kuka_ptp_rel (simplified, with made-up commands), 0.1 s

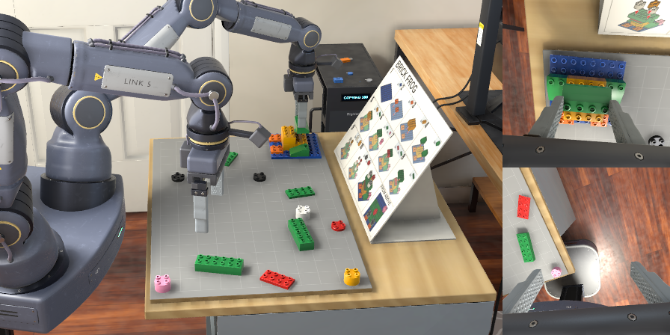R joints -21 15 -3 96 -19 76 24, 422 -160 287, 0 0 -100, 0 -100 0, 110. L joints 38 46 -4 52 -13 69 -24, 490 598 99, 0 0 -100, 22 -97 0, 56. Torso joints 467. Base. Camera 689 -1326 1031, -15 86 -49, 99 17 1

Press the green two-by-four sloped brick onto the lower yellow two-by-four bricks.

L: PTP_REL {A1 0.16, A2 0.46, A3 -0.01, A4 0.23, A5 0.01, A6 -0.71, A7 0.01}
L: GRIP(46.6)
